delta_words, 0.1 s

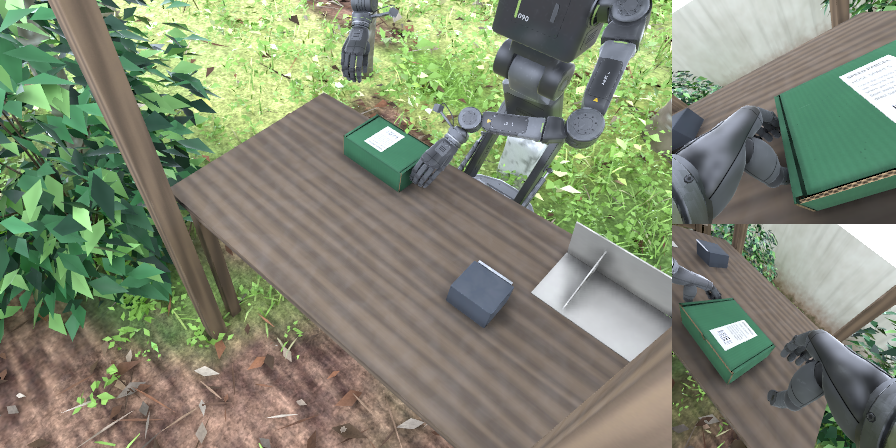R 77 884 1366, 8 98 -18, -36 -14 -92, 57, tips 15 11 124, 21 83 125, 4 83 125, -13 84 122, -27 86 109. L 262 1061 1079, -28 96 5, 66 15 74, 57, tips 15 -10 124, 21 -83 125, 4 -83 125, -13 -83 122, -28 -86 109. Base. Camera 1898, -1 77 64, 100 1 0

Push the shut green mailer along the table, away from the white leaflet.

R right 0 open 1t500499500i500500500m500500500r500501500l500500500 L left 22 away 21 ccw 1 open 1t501500501i501500500m500500500r500500500l500500500 B500500500
